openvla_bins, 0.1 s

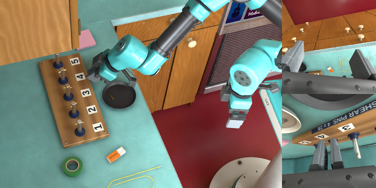R -160 -63 1526, -67 37 64, -9 82 -56, 10. L 264 43 1327, -8 56 82, -3 83 -56, 94. Camera 1301, 8 -56 -82

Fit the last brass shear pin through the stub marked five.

133 131 127 127 136 139 27 128 128 128 128 128 128 255
